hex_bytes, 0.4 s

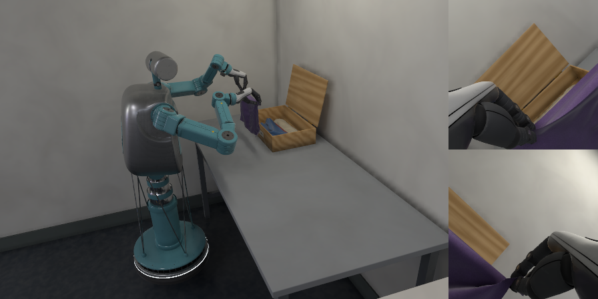R 123 647 1834, 72 67 20, 64 -74 18, 0, tips 14 42 124, 21 50 125, 2 46 125. L 56 646 2078, 16 99 4, -96 17 -24, 0, tips 15 -40 126, 21 -51 126, 2 -49 125. Base. Camera 963, -4 44 90, 100 8 0

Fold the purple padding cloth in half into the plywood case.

800800800800800800FFF800800800800800800800800800800800800800800800FF98008008008008008008008008007B1C3181F
